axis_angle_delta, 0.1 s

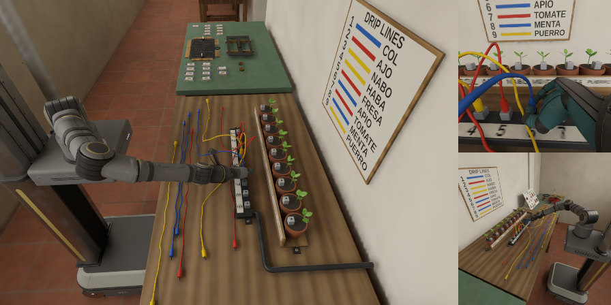R 642 -51 861, 28 68 -67, 95 -31 8, 2, tips 18 28 91, 16 48 91, 5 38 53. Base. Camera 547 -718 1613, 4 71 -70, 100 -6 0

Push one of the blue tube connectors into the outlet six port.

position: -0.1 0.1 -0.6; rotation: 0.16 0.97 0.18 0.4; gripper: 0.0; thumb: -0.1 2.0 -1.3; index: 0.4 -1.8 -1.3; middle: 0.0 0.0 0.0
base: 0.0 0.0 0.0
